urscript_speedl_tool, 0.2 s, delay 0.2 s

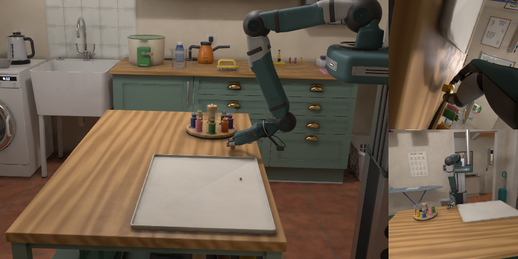R 162 581 1640, -38 51 77, -89 3 -46, 13, tips 15 27 124, 16 65 125, 6 45 63. Base. Camera 1469, 1 31 95, 100 -2 0

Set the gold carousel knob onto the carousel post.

speedl(in_tool([0.005, 0.001, 0.003, 0.00, 0.00, 0.00]), a=5)
rq_move(255)
set_thumb([0.000, 0.000, 0.000])
set_index([0.000, 0.000, 0.000])
set_middle([0.000, 0.000, 0.000])
set_base([0.000, 0.000, 0.00])
